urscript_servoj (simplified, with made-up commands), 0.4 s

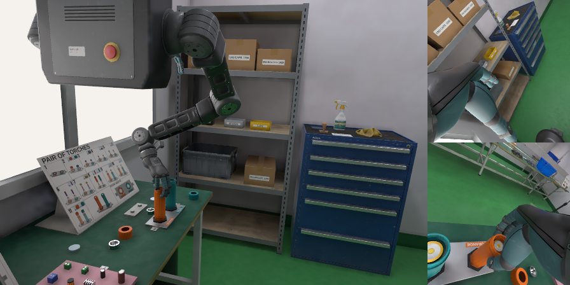R joints 56 9 -120 98 76 -91 -135, 185 -67 127, 0 0 -100, -55 -83 0, 40, tips 15 15 124, 24 71 125, 6 69 125, -10 40 66. L joints 62 -5 -6 73 19 -101 -18, 680 99 589, 0 1 -100, -82 58 0, 96, tips 15 12 123, 21 -106 124, 4 -106 125, -13 -107 122. Torso joints 555. Base. Camera -742 -505 563, 94 24 -22, 26 -97 4
right: servoj([0.9847, 0.1653, -2.0961, 1.7137, 1.3208, -1.5856, -2.3536])
right: rq_move(148)
right: set_thumb([0.015, 0.015, 0.124])
right: set_index([0.024, 0.071, 0.125])
right: set_middle([0.006, 0.069, 0.125])
right: set_ring([-0.010, 0.040, 0.066])
left: servoj([1.0851, -0.0841, -0.1122, 1.2822, 0.3378, -1.7608, -0.3065])
left: rq_move(0)
left: set_thumb([0.015, 0.012, 0.123])
left: set_index([0.021, -0.106, 0.124])
left: set_middle([0.004, -0.106, 0.125])
left: set_ring([-0.013, -0.107, 0.122])
set_torso([0.555])
set_base([0.000, 0.000, 0.0000])

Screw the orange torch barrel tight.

right: servoj([0.8965, 0.3564, -1.9200, 1.7229, 1.4194, -1.4178, -2.0174])
right: rq_move(203)
right: set_thumb([0.018, 0.053, 0.114])
right: set_index([0.022, 0.051, 0.119])
right: set_middle([0.005, 0.053, 0.118])
right: set_ring([-0.010, 0.040, 0.062])
set_base([0.000, 0.000, -0.0002])
